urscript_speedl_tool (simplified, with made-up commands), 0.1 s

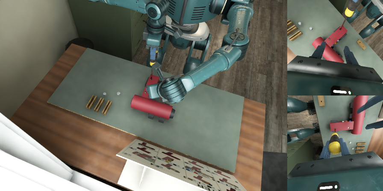R 62 603 583, 1 100 -1, -20 -1 -98, 28. L 75 670 457, -17 79 59, 96 0 27, 60. Base. Camera 839, 3 85 53, 100 -3 0

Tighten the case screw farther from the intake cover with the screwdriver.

right: speedl(in_tool([0.004, 0.002, 0.000, 0.01, 0.02, -2.17]), a=5)
right: rq_move(212)
left: speedl(in_tool([0.000, 0.000, 0.000, 0.00, 0.00, 0.00]), a=5)
left: rq_move(117)
set_base([0.000, 0.000, 0.00])
